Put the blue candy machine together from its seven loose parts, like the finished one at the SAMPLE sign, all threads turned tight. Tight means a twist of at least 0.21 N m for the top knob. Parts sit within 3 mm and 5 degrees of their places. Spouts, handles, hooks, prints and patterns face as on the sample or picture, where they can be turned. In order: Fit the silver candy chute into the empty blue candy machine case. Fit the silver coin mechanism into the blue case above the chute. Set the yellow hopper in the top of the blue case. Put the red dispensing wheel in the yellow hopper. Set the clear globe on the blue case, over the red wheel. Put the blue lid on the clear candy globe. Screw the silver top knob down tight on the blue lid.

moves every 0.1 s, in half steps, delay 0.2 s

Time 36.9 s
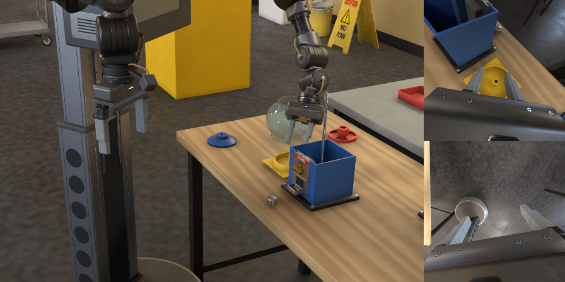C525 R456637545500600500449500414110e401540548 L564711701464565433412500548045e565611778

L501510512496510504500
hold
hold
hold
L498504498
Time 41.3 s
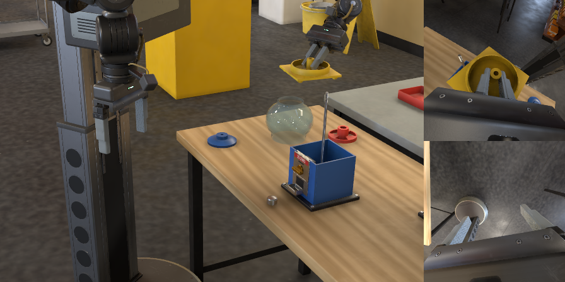C525 R456637545500600500449500414110e401540548 L569642683446562443427499568019e574570773

L528510398498482500500
L522516420500484500500
L514520453500490500500
L506518480
L502514496
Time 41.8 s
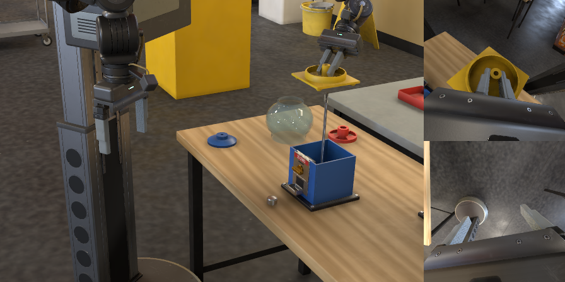C525 R456637545500600500449500414110e401539548 L575642660454562437419499558019e577575758

L500510502
hold
hold
hold
hold
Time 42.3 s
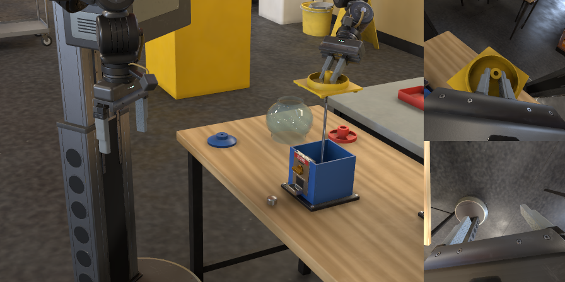C525 R456637545500600500449500414110e401540548 L576645659455562436418500557019e577576758

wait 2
L500500500
L500502500
L498506500
L498510500
L500514502
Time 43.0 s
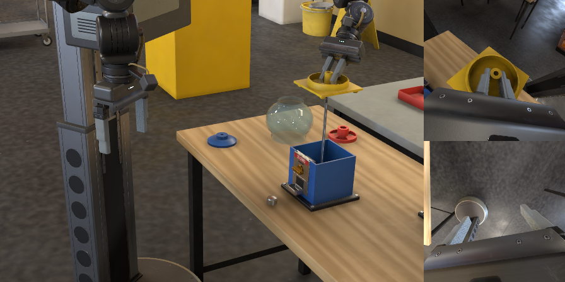C525 R456637545500600500449500414110e401540548 L576646659455562436418500557019e577577757

L500516502500502498500
L500522502
L500528500
L500548500
L500564500
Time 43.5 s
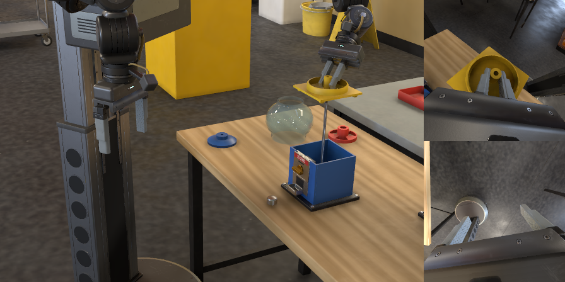C525 R456637545500600500449500414110e401540548 L576650659455562436419500558019e577579756

L500578500
L500584502
L500586502
L500584502
L498582500
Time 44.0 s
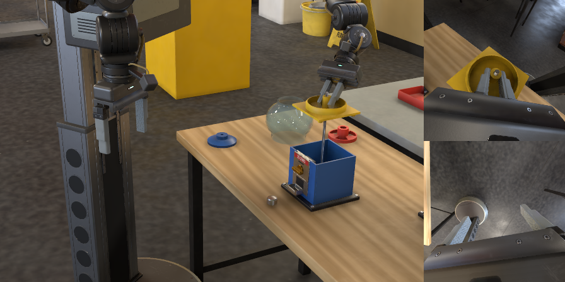C525 R456637545500600500449500414110e401540548 L576666659454562436419500558019e577590752

L500582500
L500580500
L500572500
L498556502
L498538502
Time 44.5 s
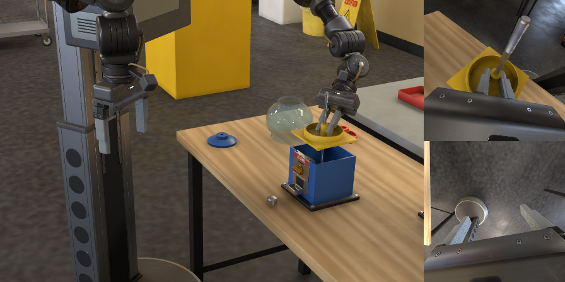C525 R456637545500600500449500414110e401540548 L576686659454562436419500558019e574602745

L502520500
L500512500
hold
hold
hold
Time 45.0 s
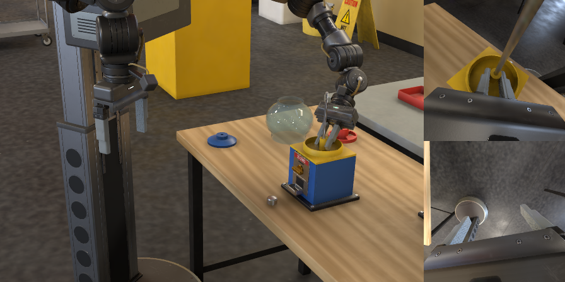C525 R456637545500600500449500414110e401539548 L576693659454562436419500558019e573606743

L500502500500500500517
hold
hold
hold
hold
hold
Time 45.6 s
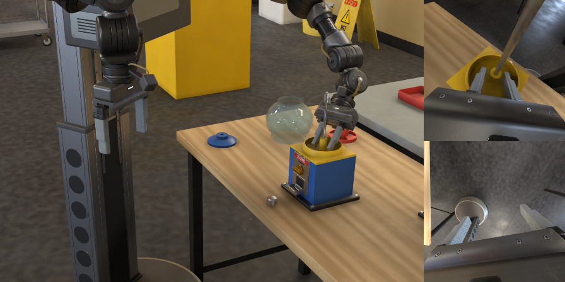C525 R456637545500600500449500414110e401540548 L576694659454562436419500558036e573607743

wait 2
L504494506
L509486515
L520474528
L529466542500498500525
L537466563500492500500
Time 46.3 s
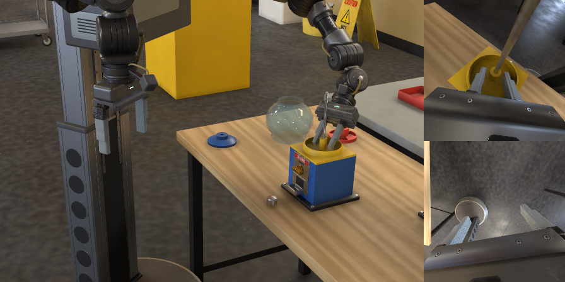C525 R456637545500600500449500414110e401540548 L578690662455562436419500558036e573605745

L540472583500486500500
L544486608500476500500
L546500624500468500500
L547512634500464500500
L547520636500464500500
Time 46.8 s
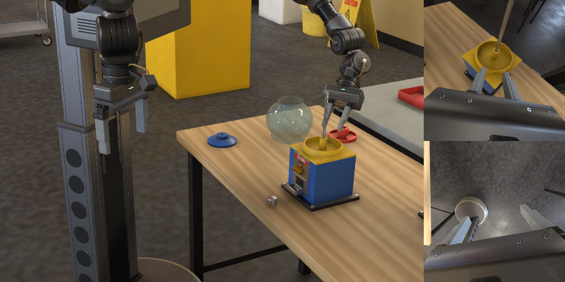C525 R456637545500600500449500414110e401540548 L587686682464562431411500546048e573599765

L545526636500466500500
L543532636500466500500
L541538638498466500500
L543542638498466500500
L541546638500466500500
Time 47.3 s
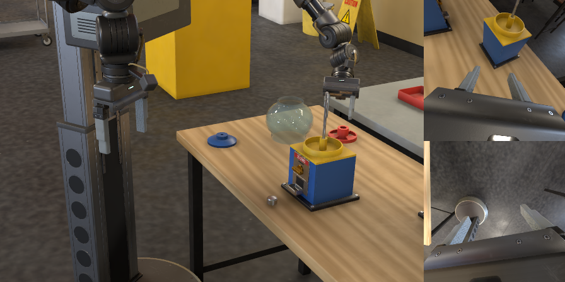C525 R456637545500600500449500414110e401540548 L598692714485562423402500519061e564602789

L542548634500464500500
L536556631500456500500
L532564627500448500500
L527570616500440500500
L522570606500440500500
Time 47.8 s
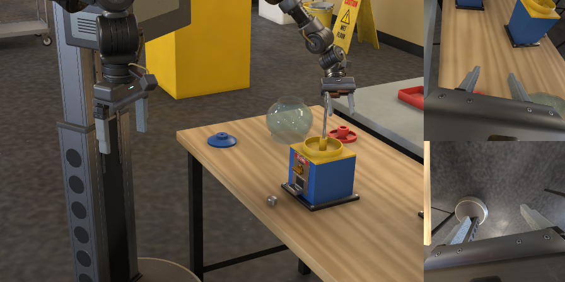C525 R456637545500600500449500414110e401540548 L607705746511562422401500486061e553611800

L514556577500450498500
L508538551500466498500
L504518522500482498500
hold
L500502500500498500500
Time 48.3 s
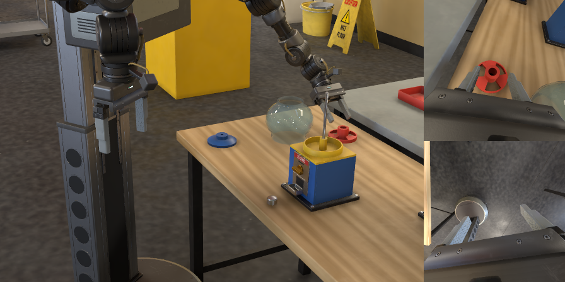C525 R456637545500600500449500414110e401540548 L610716763537562431412500453061e544621804

L500500498
hold
L500502498
L502506496
L505516490
L507524485
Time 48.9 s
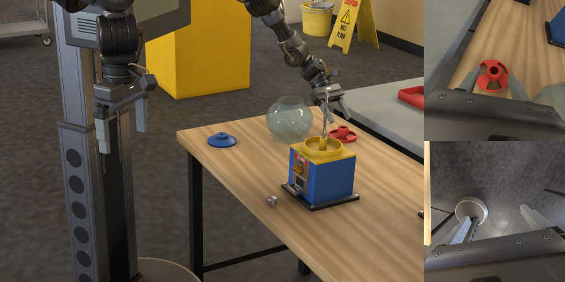C525 R456637545500600500449500414110e401540548 L611717763538562431412500452061e543622804

L508532479
L510534479
L510530481
L507522487
L504512494500500500500
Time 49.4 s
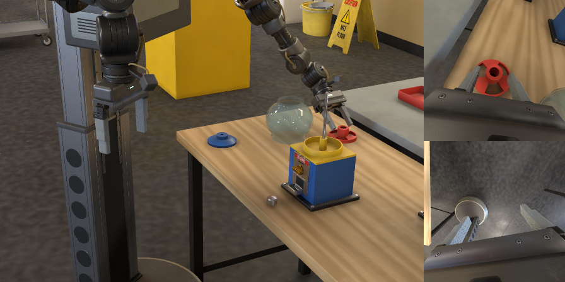C525 R456637545500600500449500414110e401540548 L612723759537562431412500452061e544630796

hold
hold
L500500500
hold
L500500500500500500460
L500500500500500500460
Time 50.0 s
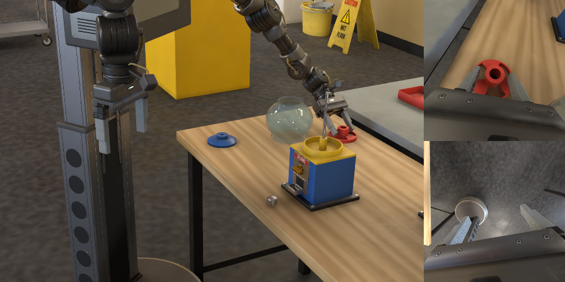C525 R456637545500600500449500414110e401540548 L613725758537562431412500452061e544632793

L500500500500500500460
L500500500500500500460
L500498500500500500461
hold
hold
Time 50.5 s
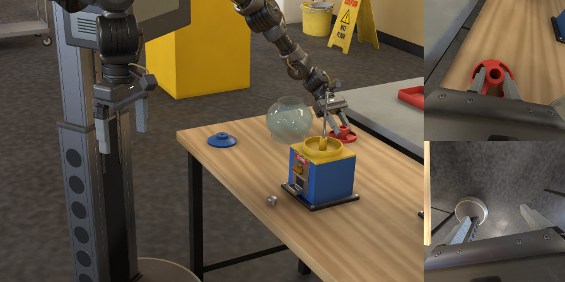C525 R456637545500600500449500414110e401540548 L613725758537562431412500452036e544632793

L500488500
L500472498
L501444488500504500500
L500420472498508500500
L498398448498516500500
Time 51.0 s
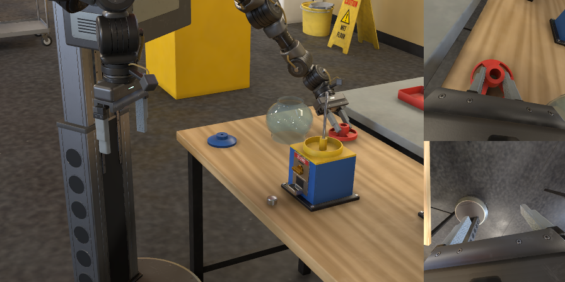C525 R456637545500600500449500414110e401540548 L613721757537562431412500453036e545626798

L496386427500520500500
L495382413500522500500e530402524
L491382407500522500500
L485388407500520502500
L480392404500516500500
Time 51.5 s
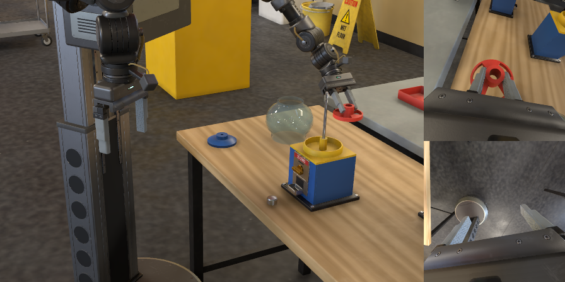C525 R456637545500600500449500414110e401540548 L612692738526562426406500467036e551604806

L474396400498512500500
L468402395498510500500
L460406393
L456412392500504500500
L451416390
